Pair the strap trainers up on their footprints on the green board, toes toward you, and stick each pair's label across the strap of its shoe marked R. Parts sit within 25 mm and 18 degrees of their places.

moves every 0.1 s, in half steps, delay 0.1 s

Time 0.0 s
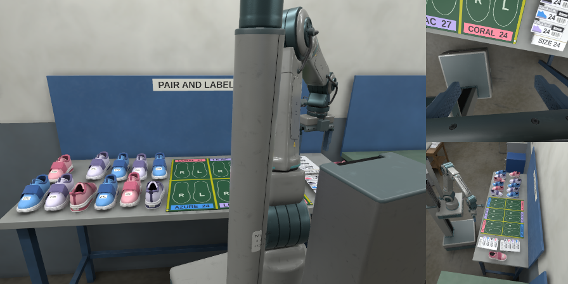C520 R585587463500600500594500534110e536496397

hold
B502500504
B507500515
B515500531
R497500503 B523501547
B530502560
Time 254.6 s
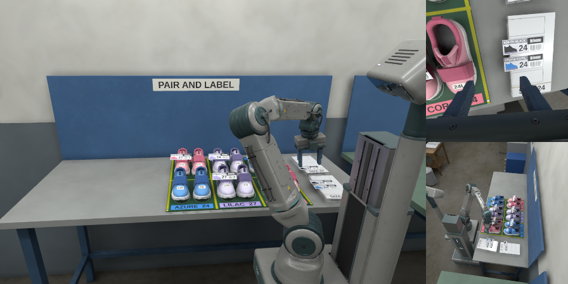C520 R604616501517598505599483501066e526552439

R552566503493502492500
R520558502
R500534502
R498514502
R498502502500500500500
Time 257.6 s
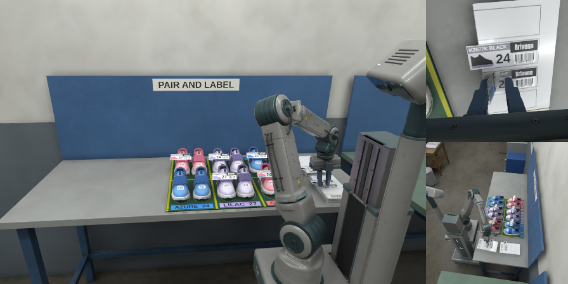C520 R619640501510599500599490502023e547549453

hold
R502504500
R500504500500500498500
R500502500
hold
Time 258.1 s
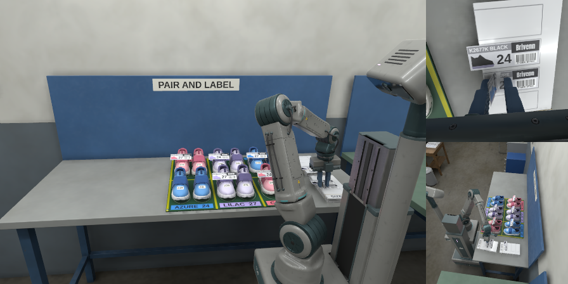C520 R619641501510599501599490502020e547549453

hold
R500500500500500500480
hold
hold
hold
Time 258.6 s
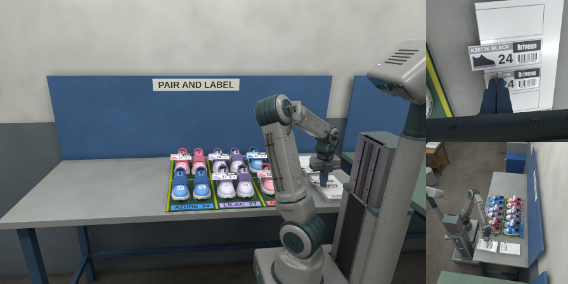C520 R619641501510599501599490502000e547549453

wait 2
R506482499500500492500
R512466501502500482500e465506492
R526456502504500472500
R536456502509502467500
R538446504516502467500
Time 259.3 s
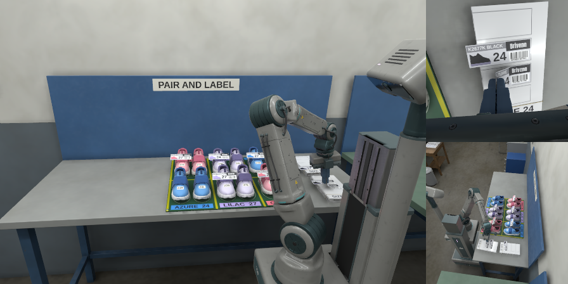C520 R622635502521598502598479502000e541550452

R528432504521502470500
R518408504516502481500e464504469
R504390501510502492500e473504475
R474390496505500497500e461510475
R439408490504500499500
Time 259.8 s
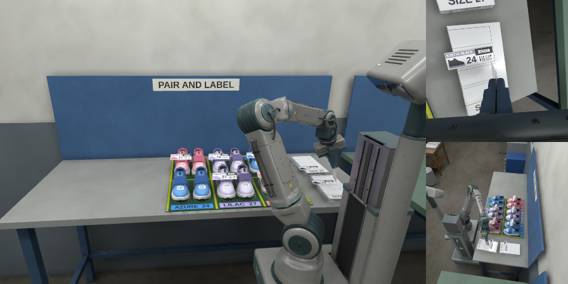C520 R628615502540591514592460496000e532551445

R401444484504500499500
R379478481506500499500
R367498479509500498500e391564439
R366502478509500498500e395572436
R366504478508500500500e405576432
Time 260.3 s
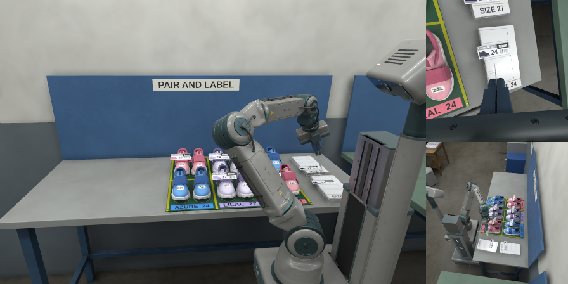C520 R604602499542589520591459494000e511560433

R366504478508498500500e418578428
R366504478508500500500e426582428
R365502480508500500500e436584428
R367502481508500500500e446582431
R367502479508500500500e456582433
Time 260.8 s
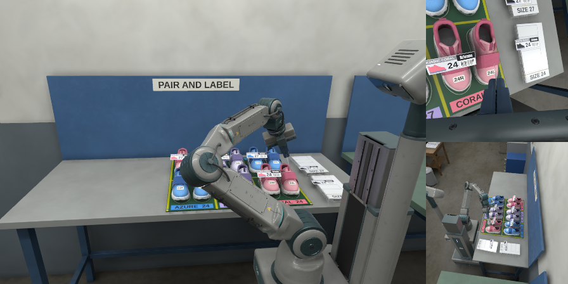C520 R570602493543586527590458491000e490581414

R366502478508500500500e465580437
R366504478508500500500e472578443
R367504481508500500500e479572448
R367504481506500499500e497542440
R365502480507500497500e514514427
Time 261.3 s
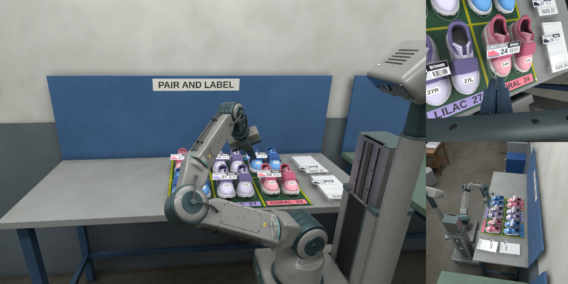C520 R537602487544583535590458487000e482601399

R367500479509498498500e519504433
R365502480508498500500e518502447
R367502481508500500500e517496461
R367502481508500500500e512494474
R367500481508500500500e510492484
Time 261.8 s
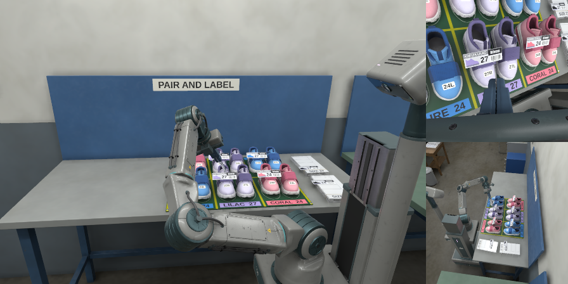C520 R503602482545579541589457485000e485603384

R367502481508498500500e502494500
R370506483508498500500
R383530501508500500500
R405554520506500499500
R444560531
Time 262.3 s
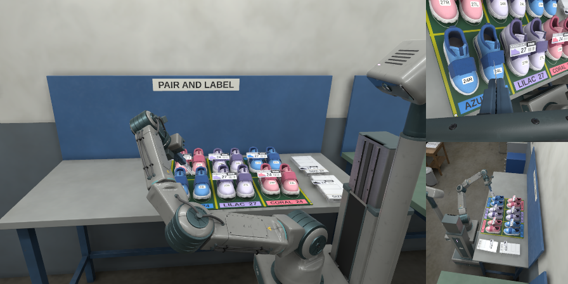C520 R471604477546575548589457482000e485604385

R477550530
R496528520e492520508
hold
R500502502
hold
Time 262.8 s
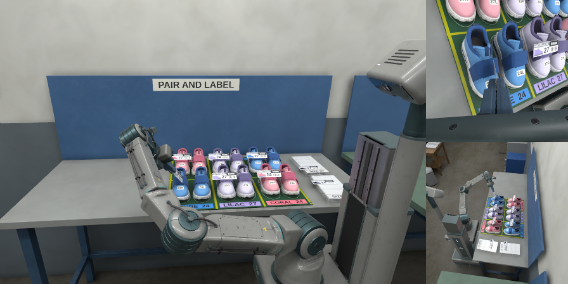C520 R463614482546574549588457482000e481610389

hold
hold
R501522523502504492500
R499542541503506486500
R497544540502496502500
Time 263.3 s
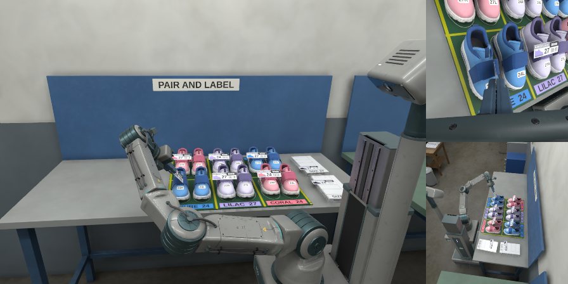C520 R463617485549573548587455480000e481611390

R499524522498482528500
R502510511496474544500e525462452
R499512512496472546500e526460455
R497514512497474542500e527462461
R496514509497476540500e528458467
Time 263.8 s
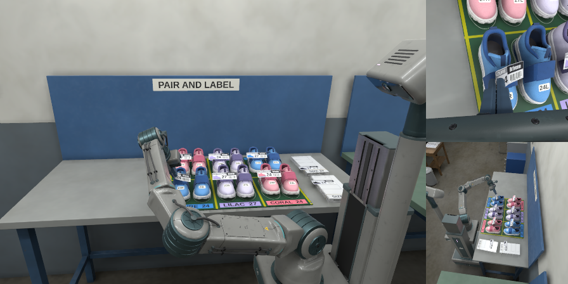C520 R463623491520583553598479496000e483608386

R496514509498476538500e528456474
R496512507496478536521e528456477
R499508504499486522500e519470488
Re507488495
hold
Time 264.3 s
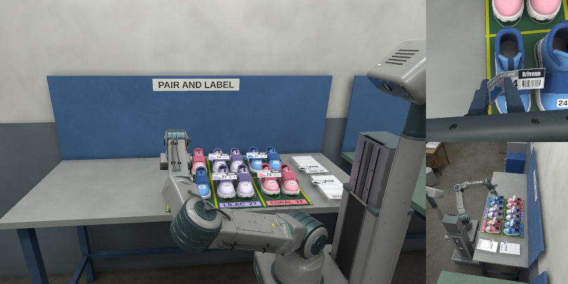C520 R462626492489585551599506513021e490598380

R500500500500500500500
hold
hold
hold
R499502504500500500487
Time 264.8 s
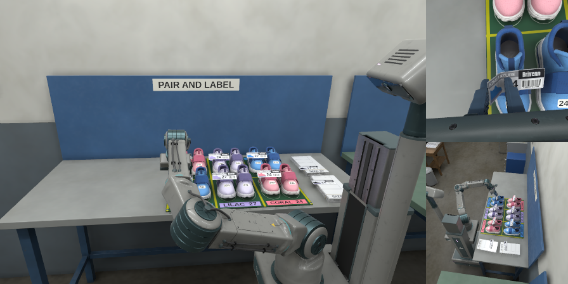C520 R462626492488585551599506513021e490598379

R499506506
R499508506
R500506502500500500497
hold
R500502500498500500507
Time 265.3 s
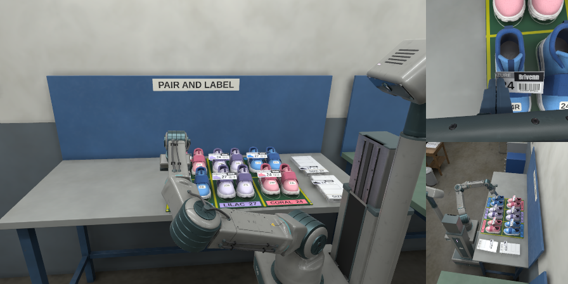C520 R462627493488585552599506513000e489598380

hold
hold
R500502502
hold
hold
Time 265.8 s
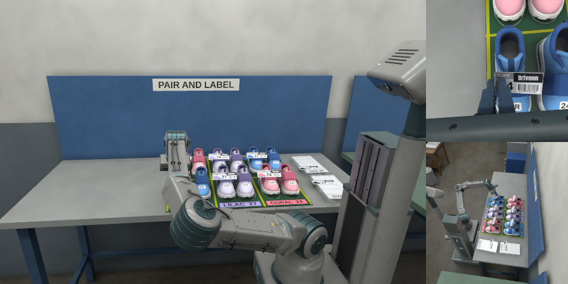C520 R462627493489585551599506513004e489598380

hold
R502502500
hold
R500502500
hold
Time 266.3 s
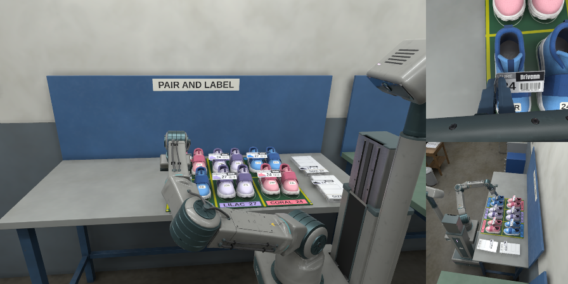C520 R462627493489585551599506513004e489598380

hold
hold
R500504502
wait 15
R500506500
hold
hold
hold
hold
hold
R500500500
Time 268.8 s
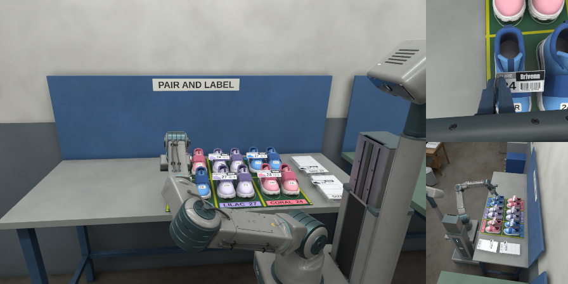C520 R462628494489585551599505513004e489598380

R500494498
R500492498
hold
hold
R500500500
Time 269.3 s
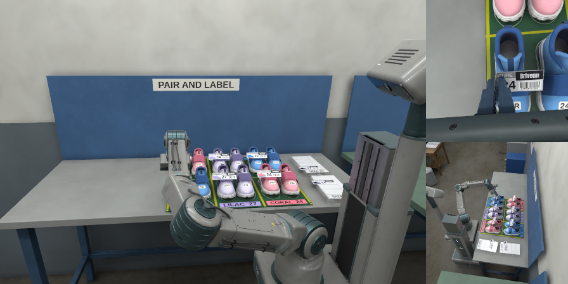C520 R462627493489585551599506513004e490597380

hold
R500500500500500500526
hold
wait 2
R500500500500500500518
R498500500
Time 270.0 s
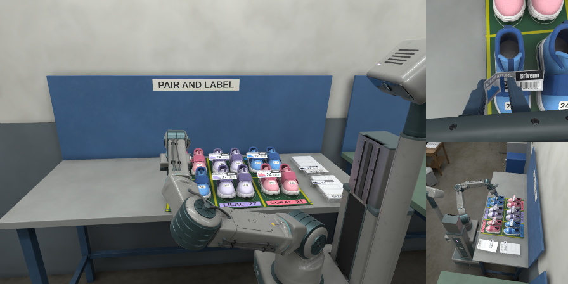C520 R462627493489585551599505513030e490597380

R496500499
R494500499
R492500500
R492500500
R494500501
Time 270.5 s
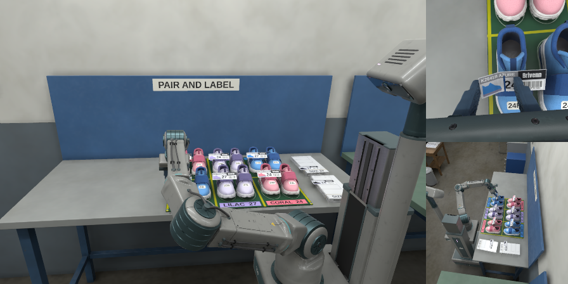C520 R461626493489585551599506513048e489597380

R494500499
R500500500500500500518e498506500
R512500501e500502498
R516500502e501502496
hold
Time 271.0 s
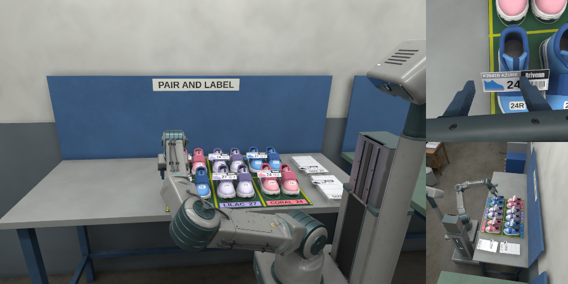C520 R461627493489585551599505513066e489598380

R502500500
hold
hold
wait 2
R502480492
R502456484
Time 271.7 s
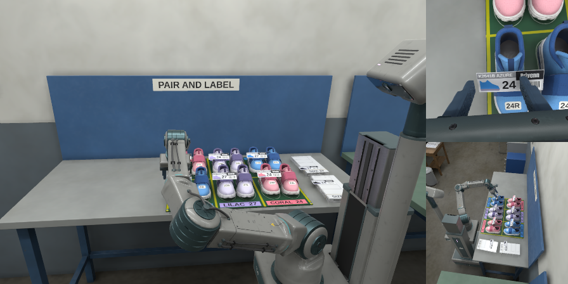C520 R462626493489585551599505513066e489598380

R504430474
R503420470e518472492
R503412468e518474494
R503416470e517474496
R501432476e517476498
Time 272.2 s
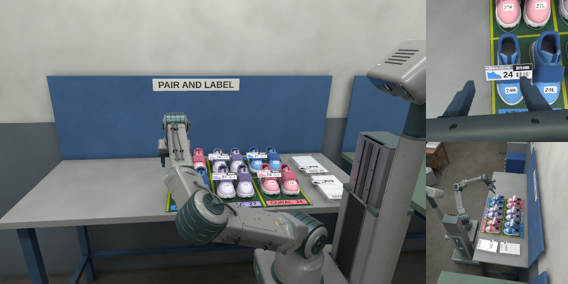C520 R462608486489585551599506513066e493592378

R502452484e513482499
R500476492500500500500
R500490498
hold
hold
